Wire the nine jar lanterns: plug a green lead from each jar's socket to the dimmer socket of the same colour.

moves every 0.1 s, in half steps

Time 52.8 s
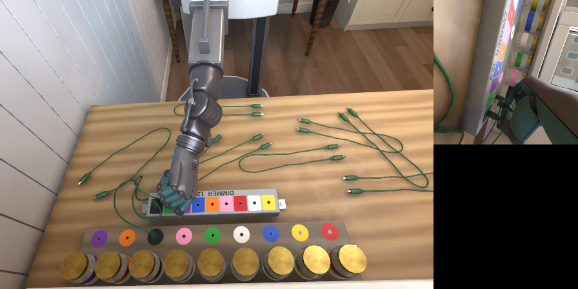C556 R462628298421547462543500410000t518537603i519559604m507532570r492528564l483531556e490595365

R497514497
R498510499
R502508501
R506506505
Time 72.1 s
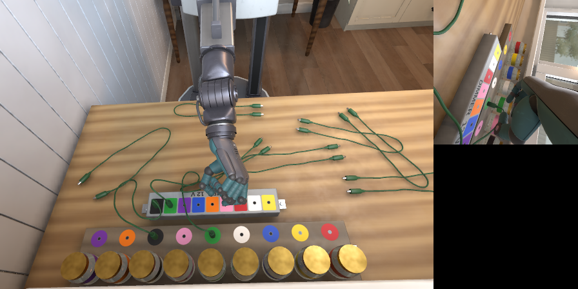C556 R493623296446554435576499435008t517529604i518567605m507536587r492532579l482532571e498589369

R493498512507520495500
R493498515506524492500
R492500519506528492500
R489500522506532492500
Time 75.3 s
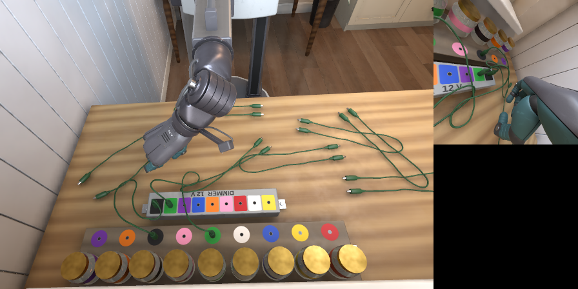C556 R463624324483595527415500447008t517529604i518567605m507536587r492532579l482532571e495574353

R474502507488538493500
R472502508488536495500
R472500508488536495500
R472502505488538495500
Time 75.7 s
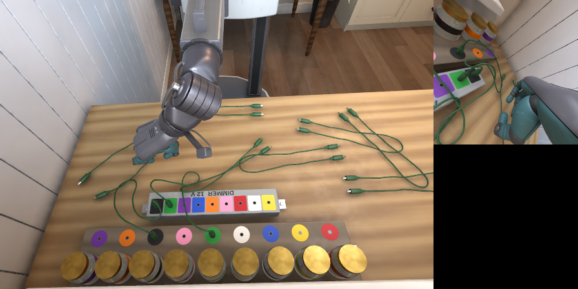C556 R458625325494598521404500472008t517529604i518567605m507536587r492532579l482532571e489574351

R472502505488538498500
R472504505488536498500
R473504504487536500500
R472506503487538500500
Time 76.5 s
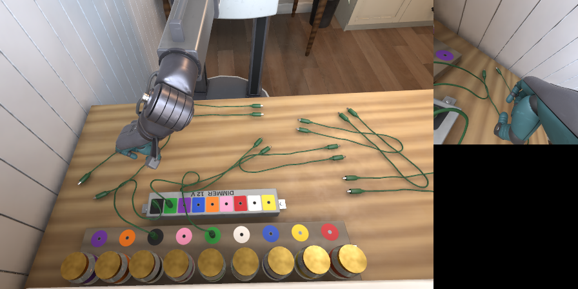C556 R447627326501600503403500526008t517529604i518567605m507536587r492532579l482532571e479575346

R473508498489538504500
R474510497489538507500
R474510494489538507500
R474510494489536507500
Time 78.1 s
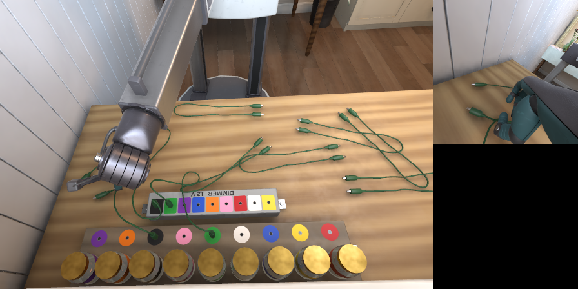C556 R429636319473596489463501593008t517529604i518567605m507536587r492532579l482532571e462586324

R500500500
hold
hold
B504500500
B514499500
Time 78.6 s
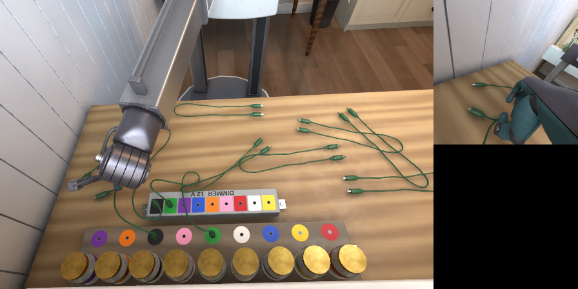C556 R429636319473595488463501593008t517529604i518567605m507536587r492532579l482532571e462587324

B525499500
B527499500
B519499500
hold
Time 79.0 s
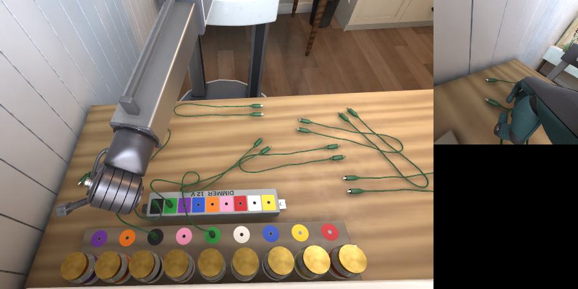C556 R427637308473596489463500593008t517529604i518567605m507536587r492532579l482532571e460587315

hold
hold
hold
hold
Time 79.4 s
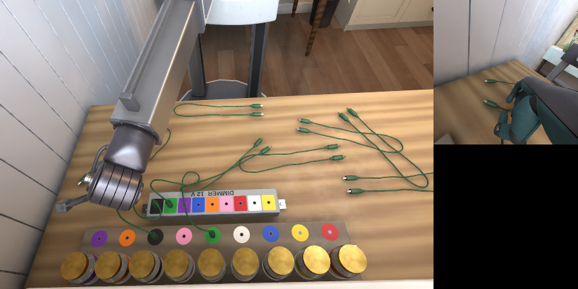C556 R427636310473596489463501593008t517529604i518567605m507536587r492532579l482532571e460586315

hold
hold
R489506501500496500500
R479512503500492500500
R472518503500490500500
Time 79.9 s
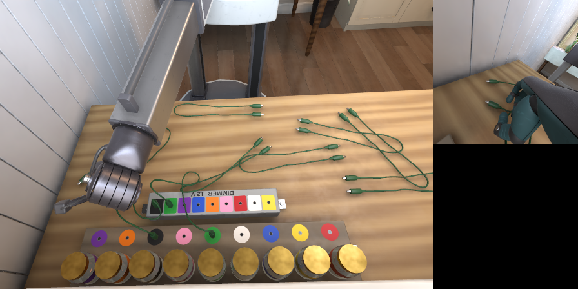C556 R425637310473596488461500592008t517529604i518567605m507536587r492532579l482532571e459588316

R473522501500490500500
R479526500501490498500
R485526503
R489524501500496500500
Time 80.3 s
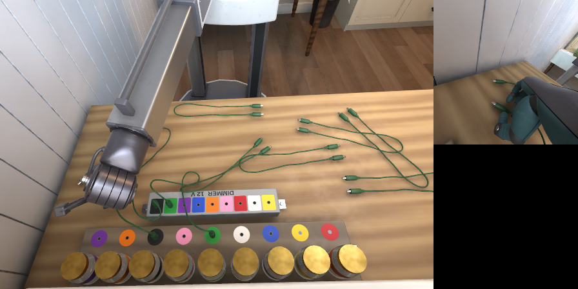C556 R420642310474596487455500589008t517529604i518567605m507536587r492532579l482532571e455592317

R494520501
R497516500
R497512500
hold
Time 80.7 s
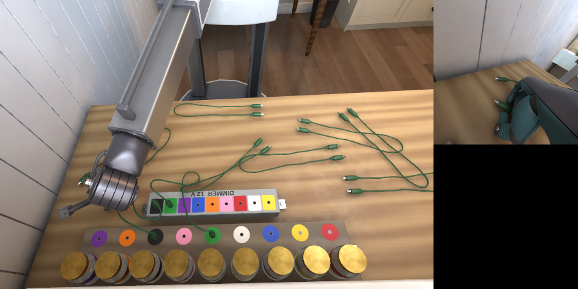C556 R420646310474596486454500589007t517529604i518566605m507536587r492532579l482532571e455595318

hold
Rt500502500i500499501
Rt500505500i500496500
hold
Ri500496500
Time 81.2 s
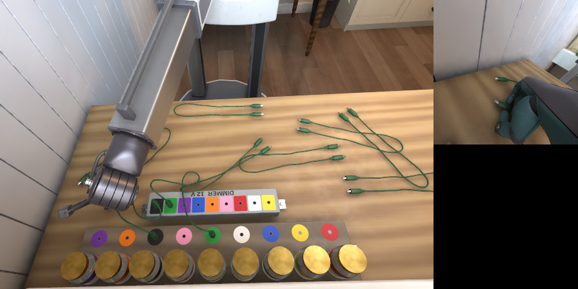C556 R419646310474596486454500589002t518532604i518563604m507536587r492532579l482532571e455595318

Rt500502500i501496499
Ri501496499
Rt500502500i501496499
Ri499500500
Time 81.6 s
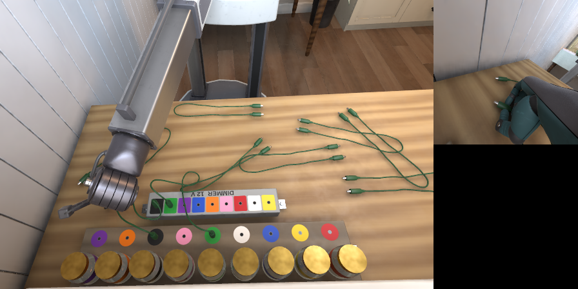C556 R419646310474596486454500589000t518534604i519559604m507536587r492532579l482532571e455595318

Rt500505498i500495498m500500498r500499498l500500499
Rt501511494i502489493m500498496r500499496l501499496
Rt502515491i504484490m500498496
Rt501515491m500498496r500499496l502499496
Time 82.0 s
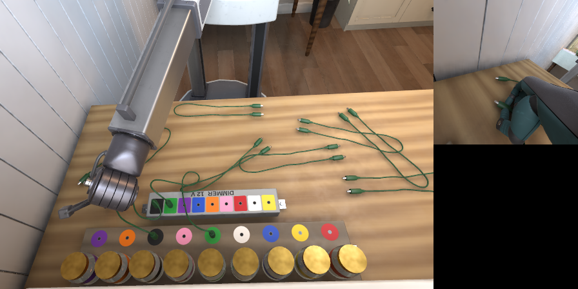C556 R419646310474596486454500589000t518536603i519558603m507535584r492531576l482532567e455595318

Rt501514493i503487492m500498496r500499496l502500496
Rt501516491i503486491m500498496r500499496l501500496
Rm500499496r500499496l501499496
Rm500499496r500499496l500499496
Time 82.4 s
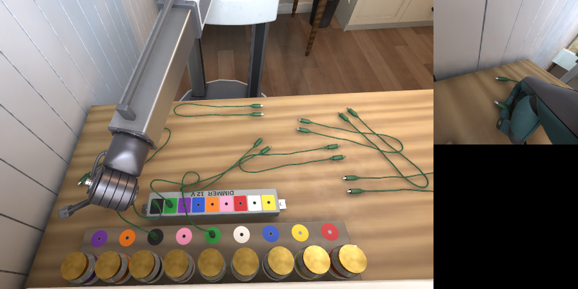C556 R419646310474596486454500589000t518536604i519557603m507533579r492530572l484531563e455595318

Rm500499496r500499496l501500496
Rm500499496r500499496
Rm500499496r500499496l500500498
Rm500500496r500500496l500500498
hold
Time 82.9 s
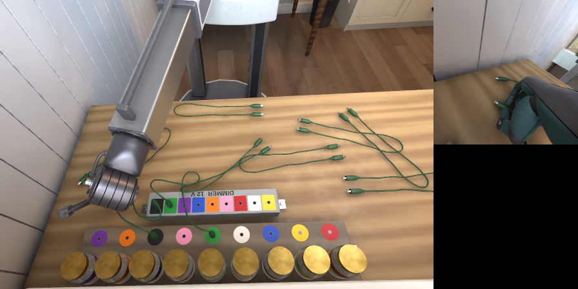C556 R419646310474596486454500589000t518536604i519557603m507532572r492528566l483531557e455595318

R500498500
R502478504503496503500m500501498r500500497
R506454508507490504500t502514491i503487491
R509448511512480505500t501509495i502491495m500500498r500500497
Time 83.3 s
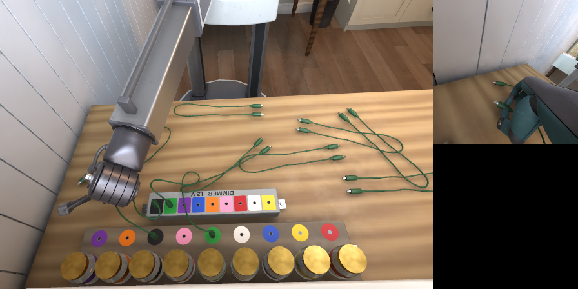C556 R420640311473596488450497586000t518536604i519557603m507533570r492528565l483531556e456592319

R511456512516472508500t501507496i501493497
R513468513518468510500t500508495i501492495
R511472515519466511500t501510494i501490494
R513474516519466511500t501512493i503488493
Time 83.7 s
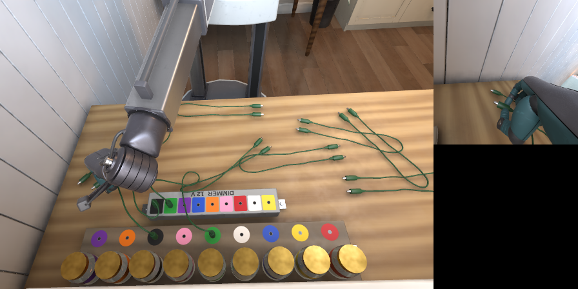C556 R423633315469595494432482571000t518536604i521558604m507532569r492528564l483531556e464588324

R514476514518468510500t501513491i502487491
R513478516518468510500t502515490i501486490
R514480517519468511500t502514491i503487491
R518480515519468511500t502515491i502486491
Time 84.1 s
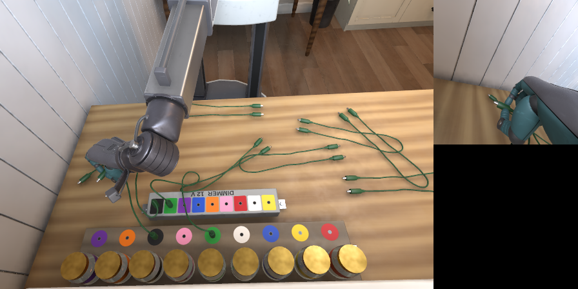C556 R426628318463593499419468550000t517536604i519557603m507532569r492528564l483531556e472588331

R520480514518468510500t502517489i503485490
R521482512518466510500
R524484512519466508500t502515490i502487491
R526486509519468508500t502513492i502489493
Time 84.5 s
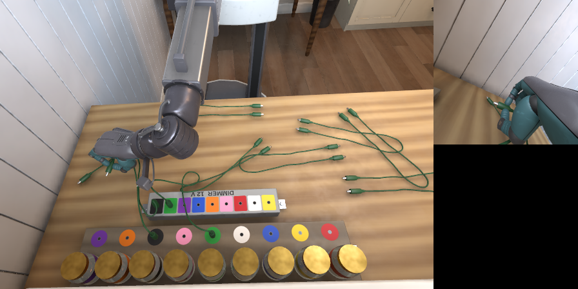C556 R431624321457590502413458523000t517536605i520557603m507532569r492528564l483531556e480587340

R527488505518468510500t502509495i501492496
R527490502518468510500t502508495i501493496
R527492502518468510500
R530492502518468510500
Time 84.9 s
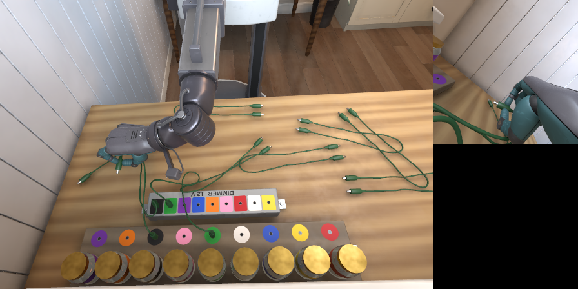C556 R437622322450586504414450497000t518536605i519557604m507532569r492528564l483531556e487588348

R530494502518466510500
R530496499518466510500
R530496499518466510500
R529496496519468508500
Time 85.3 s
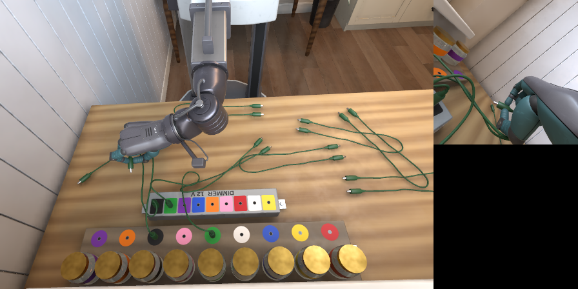C556 R443620322443582502422446469000t518536605i519557604m507532569r492528564l483531556e493589356

R529498496519468508500
R531498494518466510500
R531500494518466510500t501510494i501491495
R529500493518468510500
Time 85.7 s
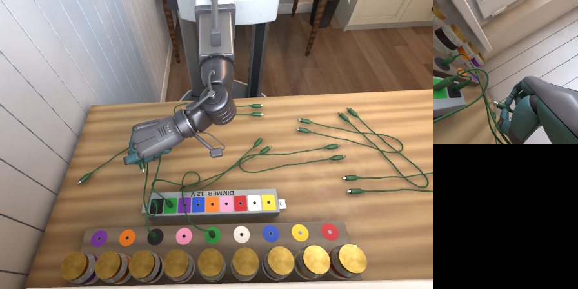C556 R449620320437578499436447444000t517536605i519557604m507532569r492528564l483531556e497589363

R529500493519468508500t501509495i502492496
R529500493519466508500
R529500490519466508500
R527500489518466510500t501510494i501491495
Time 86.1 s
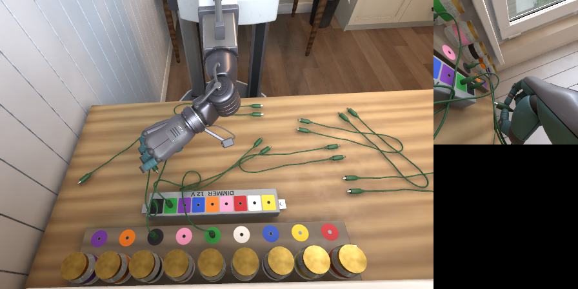C556 R456620318433574494455453424000t517536605i521557604m507532569r492528564l483531556e499589368

R527500489518468510500t501509494i500492495
R527500489519468508500t501511493i500491494
R529500487519466508500t501509494i501492495
R527500486519466508500
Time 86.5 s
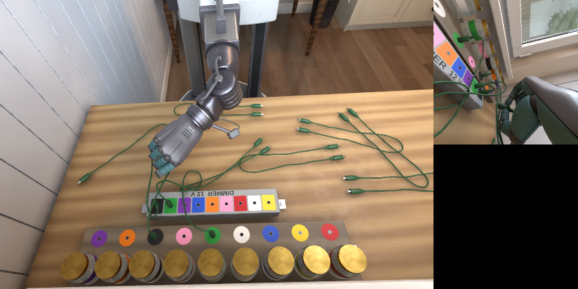C556 R462619316430570488478462410000t517536605i519557604m507532569r492528564l483531556e500588372

R527500483518466510500t502511493i502490494
R525500479516466508500t502513492i502489493
R522500480518468507500t502515491i502487492
R519500477519468508500t502516489i502486490
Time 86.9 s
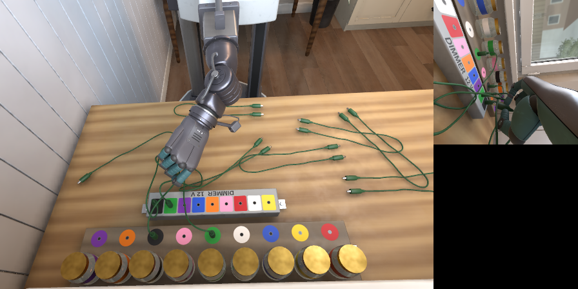C556 R467619311429567480503475403000t516536605i521556603m507532569r492528564l483531556e499586373

R516500472519466508500t503515491i501488492
R513500469519466508500t503516489i502487491
R508500468519468508500t503518488i503486490
R507504467518468510500
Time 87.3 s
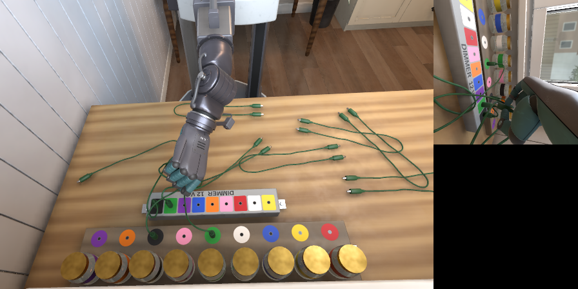C556 R470619305430566473527489404000t517536605i519556603m507532569r492528564l483531556e496583369

R507506467516470508500
R506512471513476506500
R504516477510482503500
R502512488506490502500t503516489i503487491
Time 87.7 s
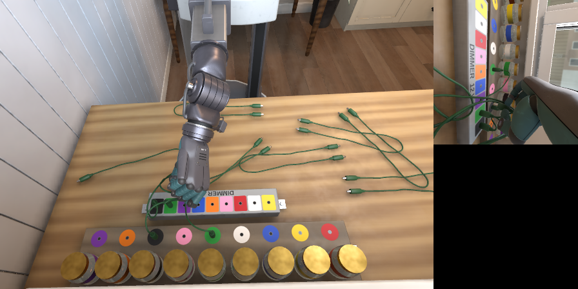C556 R471622299432566468542499409000t516536605i519556603m507532569r492528564l483531556e493583364

R499506494t502511493i502491495
R498502499500498500500t502509494i502493496
Ri501493496
hold
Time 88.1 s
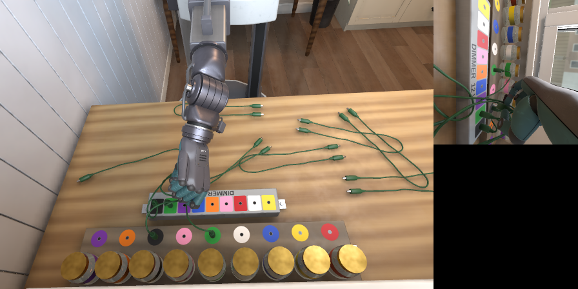C556 R471622299432565467543500410000t517536605i520556603m507532569r492528564l483531556e492583364

hold
hold
hold
R505500491t502511493i502491495
R510502485499500502500
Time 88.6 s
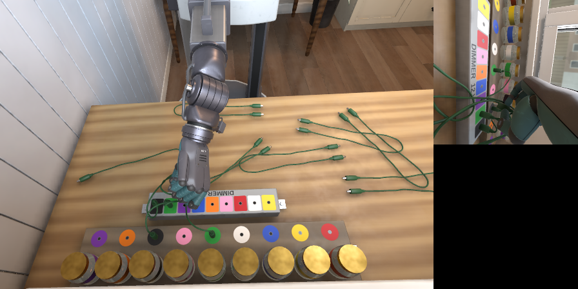C556 R472622298432565467543500410000t517536605i519557603m507532569r492528564l483531556e493583363

R509514489495500512500i502490494
R507526498489500522500
R509528502488500527500
R506526502488500524500
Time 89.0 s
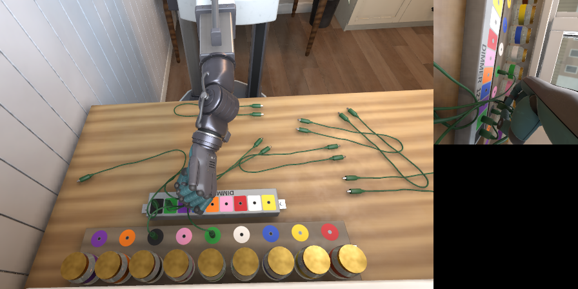C556 R474626297424554464543500410000t517536605i519556603m507532569r492528564l483531556e498590364

R504526501492500516500
R500522500495500509500
R487514500499500504500
R476506501
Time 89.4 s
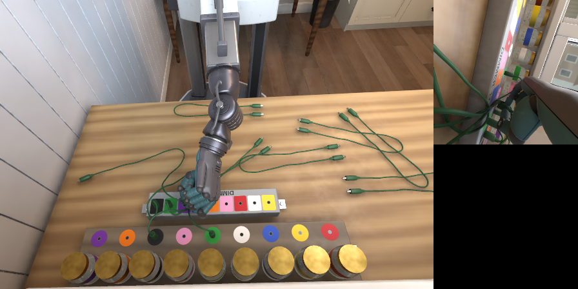C556 R474630297420546462543500410000t517536605i519556603m507532569r492528564l483531556e500597365

R469502500
R472500500
R483500499t501512493
hold
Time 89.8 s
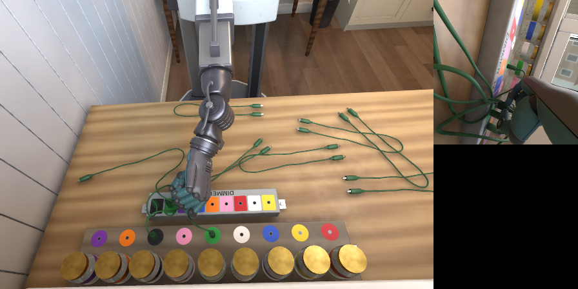C556 R469630297420546462543500410000t517536605i519556603m507532569r492528564l483531556e496597365

R501500498
R510500498
R514500499
R514500499
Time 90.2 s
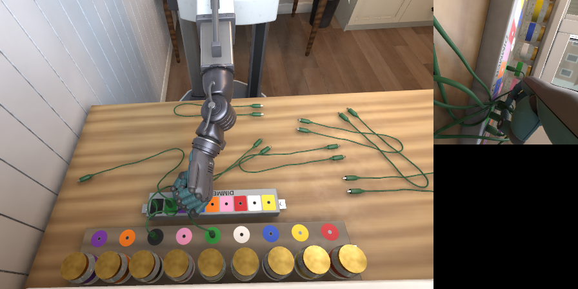C556 R470630297420546462543500410000t517536605i519556603m507532569r492528564l483531556e497597365

hold
R501498498
R498502499
R498506499
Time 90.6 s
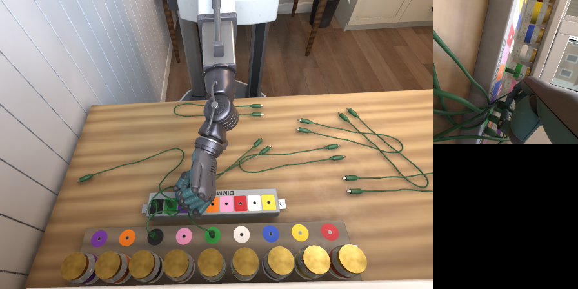C556 R471630297420546462543500410000t517536605i519556603m507532569r492528564l483531556e498597364

R500508500
R502508504
R504508508t502514491i502489493
R504508508t503516489i503487491
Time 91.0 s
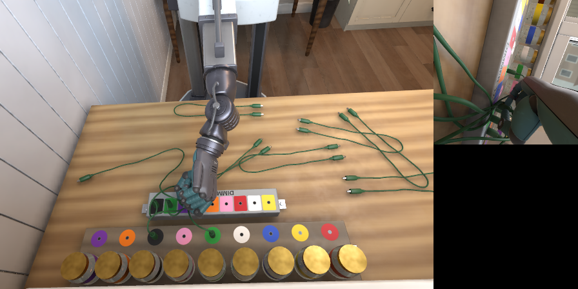C556 R472631298420546462543500410000t516536605i520556603m507532569r492528564l483531556e499598365

R500508503t504517488i503485490
R498508499t504519487i503484488
Rt505521485i504482486
Rt505522484
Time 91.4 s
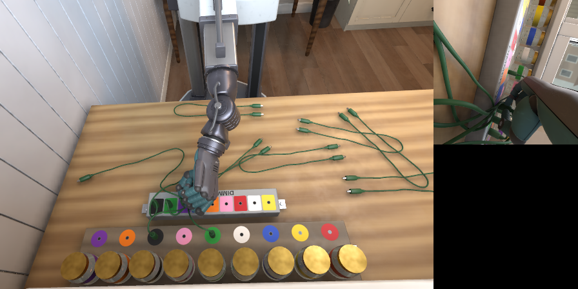C556 R473631298420546462543500410000t515537605i519556603m507532569r492528564l483531556e499599366

hold
hold
hold
R498508499t506527477i506477478m500500501
R500512500t506529475i506476476
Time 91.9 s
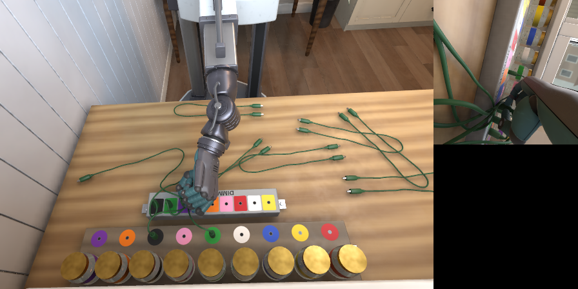C556 R473632298420546462543500410000t515537605i519556603m507532569r492528564l483531556e499599366

R498518499t507529475
R493520496
R493522496
R497518497
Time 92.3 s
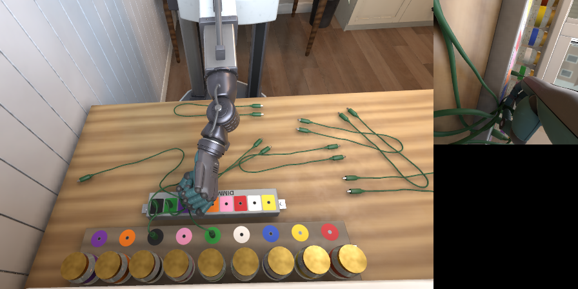C556 R473633299420546462543500410000t514538604i519557604m507532570r492528564l483531556e499600366

hold
hold
R499518494
R499518492
R496520492
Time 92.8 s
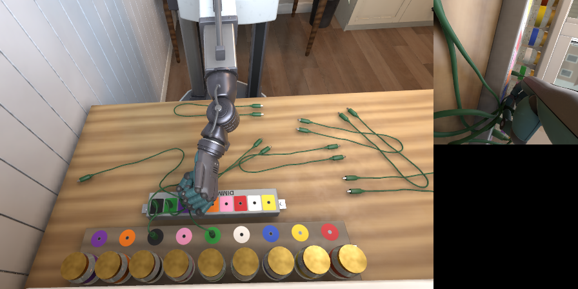C556 R473634299420546462543500410000t513538604i519557604m507532570r492528564l483531556e499601365

R494520495
R494520498
R496520502
R500520500
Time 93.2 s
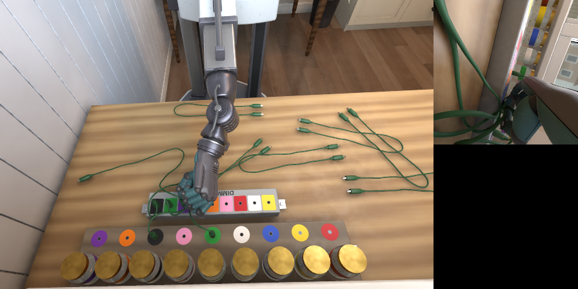C556 R472634299420546461543499410000t512538604i519558604m507532570r492528564l483531556e499601366

R503518497
R501518496
R498518496
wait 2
R498508496
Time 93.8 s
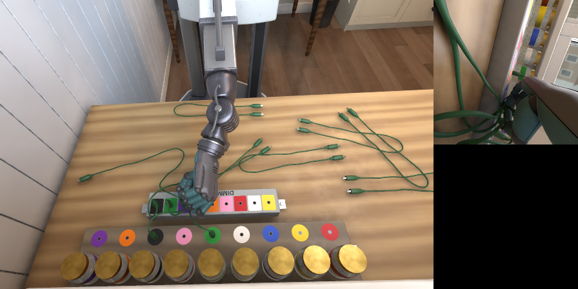C556 R472634299420546461543499410000t512538604i519558604m507532570r492528564l483531556e499601366

R498498496
R500494497
R500494497
hold
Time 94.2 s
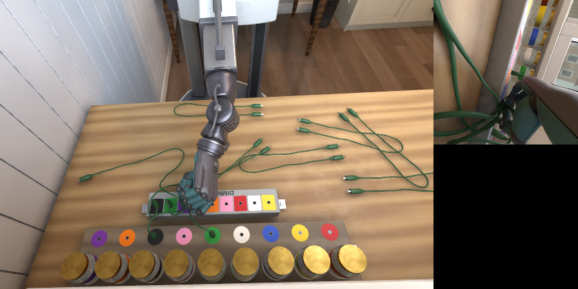C556 R472633299420546462543500410000t514538605i520557604m507532570r492528564l483531556e499600366

hold
hold
hold
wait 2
R498500499t507526477i506476477r499501499l500500502
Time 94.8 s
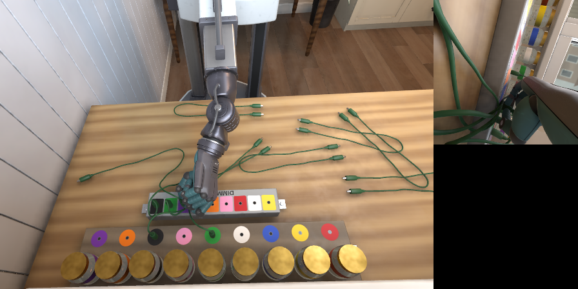C556 R472633299420546462543500410000t515538605i520557604m507532570r492528564l483531556e499600366

Rt505517487i503484488m500501506r499500503
Rt503502497i500500498m500502509r499502510l500500508
R503498500t502492500i498508501m500502513r500501508l500501509
R510494503t502490500i498510501m499503511r500501506
